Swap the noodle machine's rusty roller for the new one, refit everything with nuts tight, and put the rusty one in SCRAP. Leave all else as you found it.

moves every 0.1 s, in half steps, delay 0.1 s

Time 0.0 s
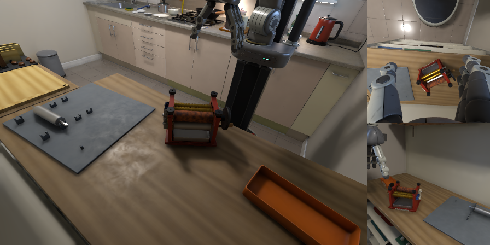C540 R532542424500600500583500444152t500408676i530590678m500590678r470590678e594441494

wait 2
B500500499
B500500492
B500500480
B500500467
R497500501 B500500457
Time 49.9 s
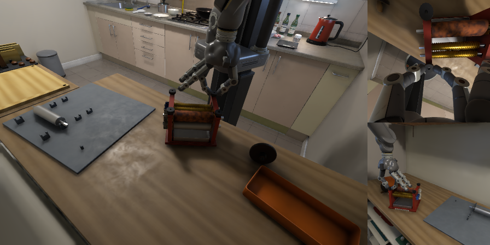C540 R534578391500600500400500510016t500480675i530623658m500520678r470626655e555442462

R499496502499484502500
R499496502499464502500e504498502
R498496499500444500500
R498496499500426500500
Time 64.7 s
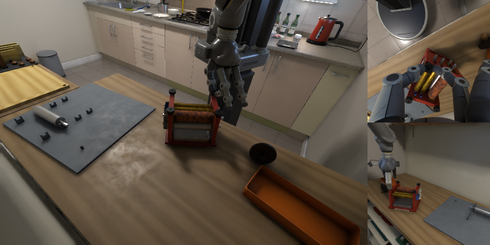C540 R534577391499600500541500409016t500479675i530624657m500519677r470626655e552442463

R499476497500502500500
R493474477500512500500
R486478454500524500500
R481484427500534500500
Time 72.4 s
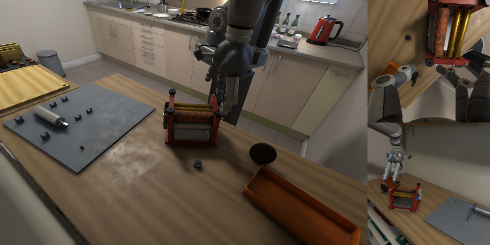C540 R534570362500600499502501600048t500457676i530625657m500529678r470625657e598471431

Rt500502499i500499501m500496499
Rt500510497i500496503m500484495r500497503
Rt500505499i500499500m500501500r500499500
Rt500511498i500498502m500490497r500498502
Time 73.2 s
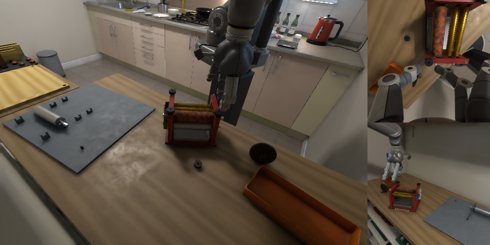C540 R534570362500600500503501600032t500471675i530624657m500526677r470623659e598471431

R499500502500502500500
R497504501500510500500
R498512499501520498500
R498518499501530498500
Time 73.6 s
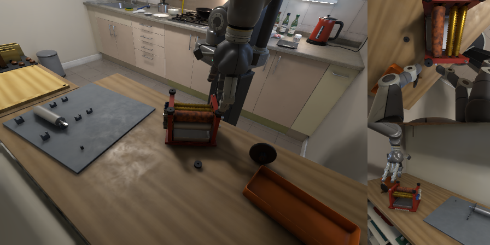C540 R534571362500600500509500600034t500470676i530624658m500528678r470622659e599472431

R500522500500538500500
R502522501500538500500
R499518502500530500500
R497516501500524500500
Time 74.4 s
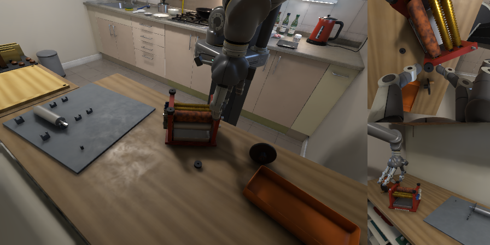C540 R534578362500600500547500588035t500470676i530624658m500528678r470622659e604482425

Rt500502500m500498500
Rt500505500m500496500
hold
Rt500505500m500496500
Rt500504500m500496500
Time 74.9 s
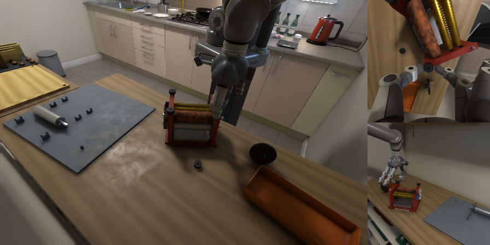C540 R534578362500600500547500588028t500473676i530624658m500525678r470622659e605482425

Rt500504500m500496500
Rt500504500m500496500
Rt500499500m500496500
Rt500508497i500499500m500488496r500501499
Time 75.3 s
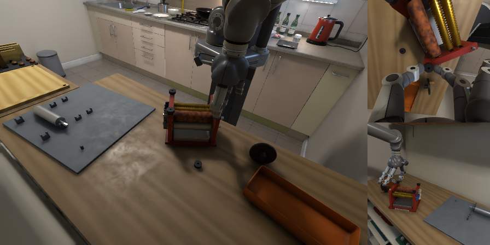C540 R534578362500600500547500588021t500477676i530624658m500521678r470622659e605482425

Rt500518493i500496503m500473488r500498502
Rt500528487i500493506m500460478r500494505
Rt500528487i500493506m500461478r500492506
Rt500528487i500494504m500460478r500492506
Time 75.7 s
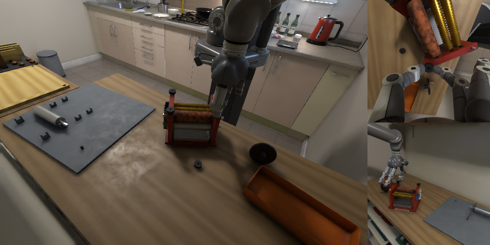C540 R534578362500600500547500588016t500479675i530616665m500519677r470618663e605482425

Ri500495504r500494504
Ri500495503r500498501
Ri500505496r500506495
Ri500511491r500507496
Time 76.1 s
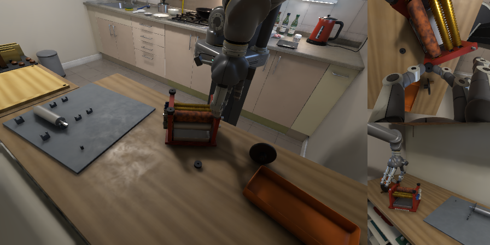C540 R534578362500600500547500588016t500479675i530609669m500519677r470605672e605482425

Ri500513490r500507496
Ri500512490r500506495
Rr500508493
Rr500506495
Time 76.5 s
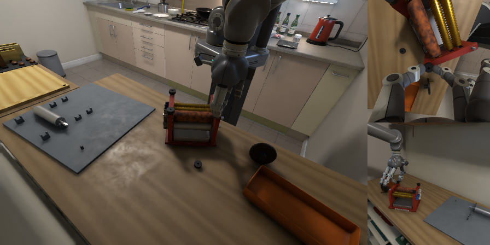C540 R534578362500600500547500588016t500479675i530624658m500519677r470611668e605482425

Rr500506495
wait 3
R500502500500486500500
R499502502500468500500
R499502502500446500500
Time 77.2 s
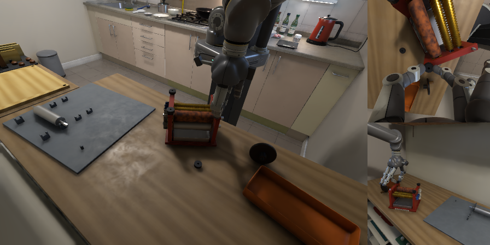C540 R534578362500600500543500590016t500480675i530626656m500519677r470611668e604482426

R499502502500428500500
R499500502500414500500
R499500502502406501500e458458514
R500500500500404500500
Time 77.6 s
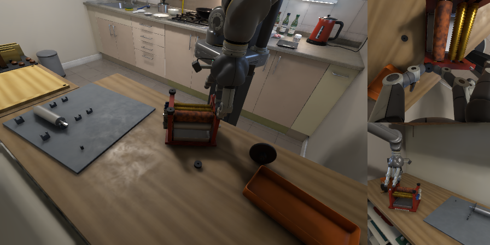C540 R534578362500600500492500600016t500480675i530626656m500519677r470611668e597473429

R500500500500404500500
R499500502500402500500
R500500500500402500500
R500500500500404500500
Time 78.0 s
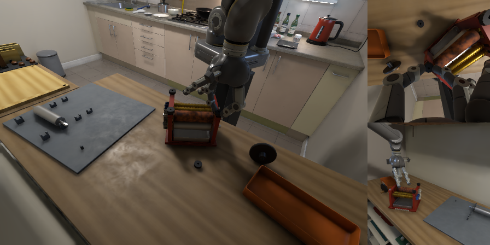C540 R534578362500600500425500567016t500480675i530626656m500519677r470611668e586463432

R500500500500404500500e460476510
R500500500500404500500
R500500500500404500500
R500500500500404500500
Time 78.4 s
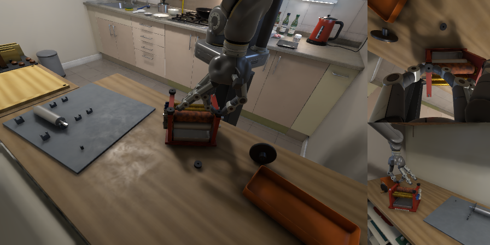C540 R534578362500600500400500497016t500480675i530626656m500519677r470611668e576457435

R500500500500404500500
R500500500500404500500e468490507
R500500500500404500500
R500500500500404500500
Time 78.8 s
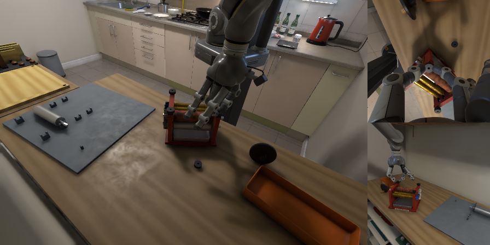C540 R534578362500600500429500429016t500480675i530626656m500519677r470611668e568454437

R500500500501404498500
R500500500501404498500e477494503
R500500500500404500500
R500500500500404500500
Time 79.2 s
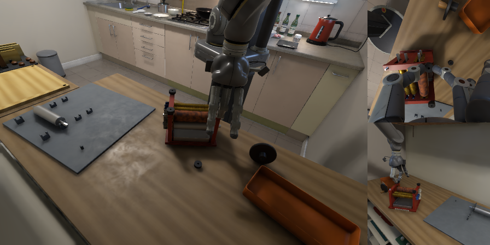C540 R533578362500600500497500400016t500480675i530626656m500519677r470611668e561452438

R500500500500404500500
R500500500500404500500
R500500500500404500500
R500500500500404500500e483498503
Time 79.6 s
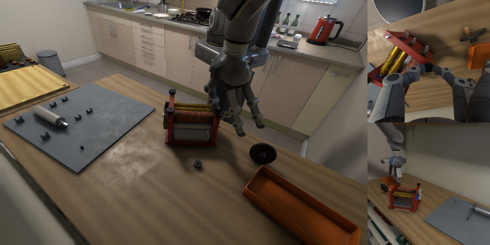C540 R533578362500600500566500425016t500480675i530626656m500519677r470611668e555451439

R500500500500404500500
R500500500500404500500
R500500500501404498500
R499500502501410498500
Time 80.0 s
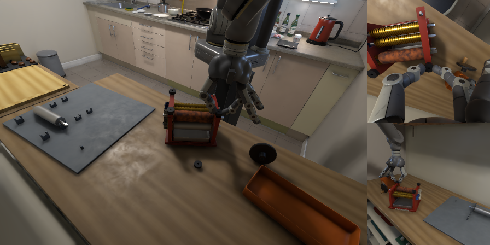C540 R533578362499600500600501490016t500480675i530626656m500519677r470611668e551450440

R500500500500420500500e490500502
R500500500500440500500
R500500500500460500500
R499502502500480500500
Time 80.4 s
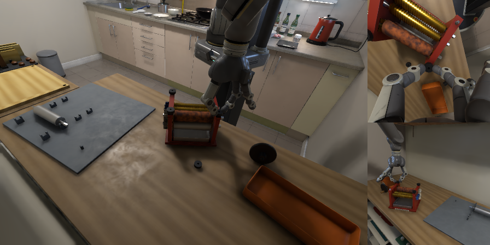C540 R534578362500600500587500549016t500480675i530626656m500519677r470611668e548450441

hold
hold
Rt500521491m500469485r500505496
Rt500507497m500489496r500502499
Rt500499500m500501500r500501500
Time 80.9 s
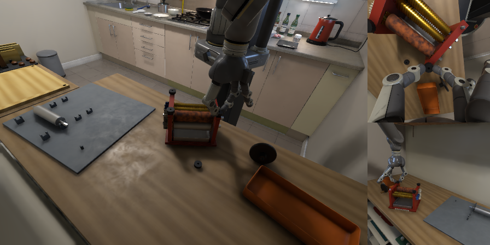C540 R533578362500600500583500556016t500480675i530626656m500519677r470611668e547450441

Rt500498500m500502500
R500500500t500497500m500502500
Rt500496500m500503500
Rt500493500i500499501m500506500r500507495
Rr500510492
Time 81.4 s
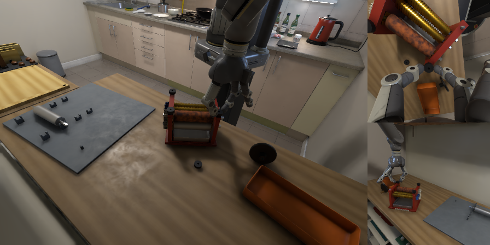C540 R533578362500600500583500556023t500476675i530626656m500523678r470611668e547450441

Rr500510492
Rr500509492
R500500500500502500500r500508493
R500500500500514500500r500505496
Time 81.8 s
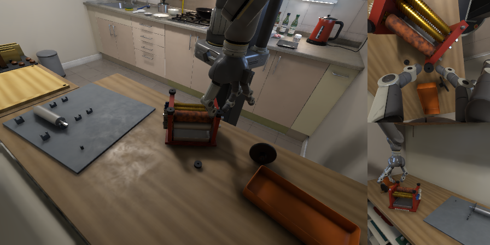C540 R533578362500600500583500556034t500470675i530625656m500528678r470619662e547450441

R500498500500532500500r500505496
R500498500500556500500r500503497
R499498502500574500500
R499500502500588500500r500502498
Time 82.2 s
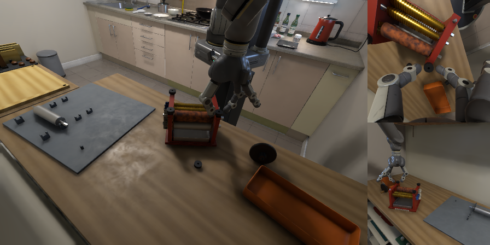C540 R534578362500600500594500533034t500470675i530625657m500528678r470623659e548451441

R500500500500596500500r500504496e524500496
R500500500500598500500
R502500501500596500500
R499500502500596500500t500500501
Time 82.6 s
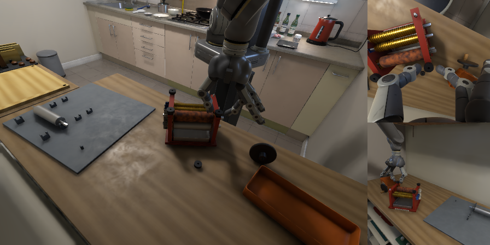C540 R534578362500600500593500463034t500470675i530625657m500528678r470622660e552451440

R499500502500598500500r500503497e526504496
R500500500500598500500
R502500501500598500500
R500500500500598500500r500505496
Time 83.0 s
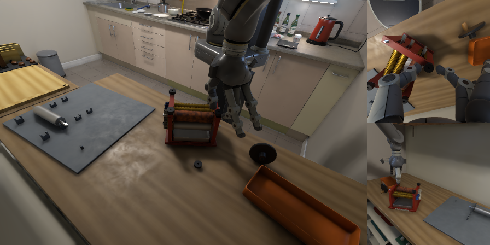C540 R534578362500600500542500409035t500470676i530625657m500528678r470621660e558451439

R500500500500596500500
R500500500500598500500r500503497e531508494
R499500502500598500500
R500500500500596500500
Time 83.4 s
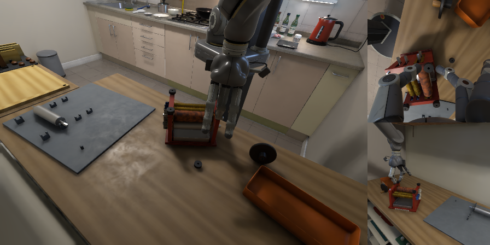C540 R533578362500600500467500406035t500470676i530625657m500528678r470625657e563453438

R500500500500596500500
R500500500500598500500e539514492
R500500500500598500500
R502500501500598500500
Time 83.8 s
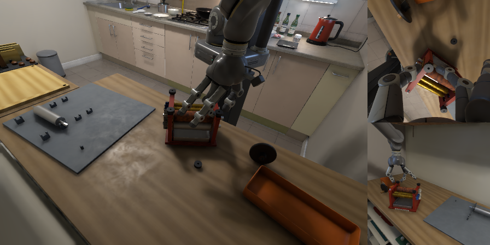C540 R533578362500600500411500455035t500470676i530625657m500528678r470625657e570455436

R499500502502596501500
R499500502502596501500e548524487
R501500498499598502500
R501500498500598500500
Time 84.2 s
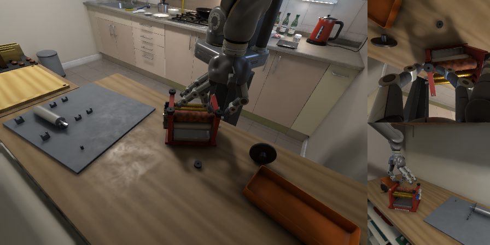C540 R533578362500600500404500529035t500470676i530625657m500528678r470625657e580459434

R499500502500596500500
R497502501500596500500
R500502500500598500500e553546480
R500500500500598500500
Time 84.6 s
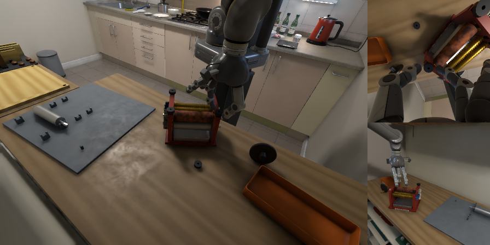C540 R533578362500600500451500587035t500470676i530625657m500528678r470625657e590466431

R500500500500596500500
R499502502500590500500
R500502500500580500500
R500500500500560500500
